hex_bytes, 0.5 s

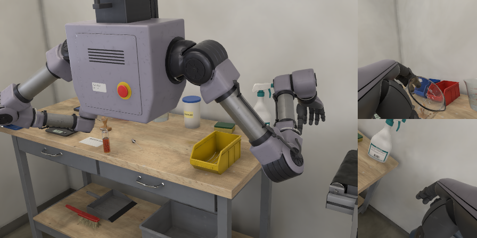R 430 507 1270, 0 100 0, 52 0 85, 96, tips 15 -12 123, 26 105 124, 5 106 125, -16 106 122, -40 102 103. L -351 506 1615, 28 65 71, 46 56 -69, 63, tips 15 -8 124, 24 -85 125, 5 -86 126, -14 -84 121, -35 -80 109. Base. Camera 718, -1 34 94, 100 4 0

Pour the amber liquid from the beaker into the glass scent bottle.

800800800800800800000800800800800800800800800800800800800800800800C498CEA3E4B6ADA87E803800800800800800802800800800800800800800800800800800800
